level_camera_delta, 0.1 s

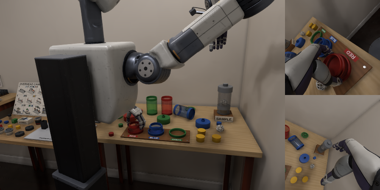R 349 88 1001, 0 100 0, 48 0 88, 96, tips 15 -12 123, 21 106 124, 4 106 125, -13 107 122, -28 104 102. L -70 529 1068, 0 100 0, -87 0 49, 74, tips 15 -1 124, 24 -90 125, 7 -91 125, -10 -43 56, -22 -42 51. Base. Camera 1391, -1 30 95, 100 5 0

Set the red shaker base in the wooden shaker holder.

R500500500 L500499500500500500505t500503500i500496500m500496500r500500500l501500500 B500500500
